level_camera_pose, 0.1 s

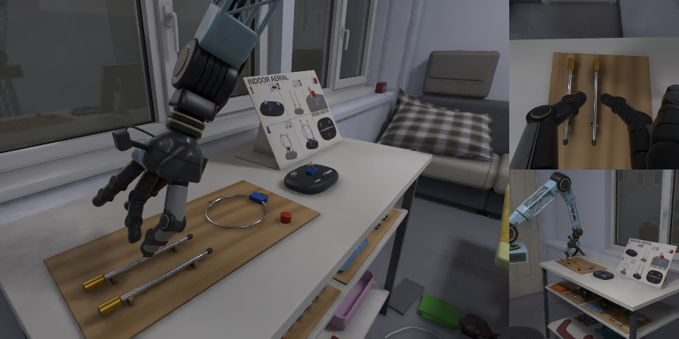R -179 283 407, -36 87 -34, -70 -1 71, 23, tips 0 -26 176, 30 122 159, 0 21 178, -30 122 159. Camera 352, 0 38 92, 100 0 0
R455571352464587466430499571023t500500500i500500500m500500500r500500500

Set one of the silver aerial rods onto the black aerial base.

R453574350464587466430499571013t500507498i500501499m500490497r500501499
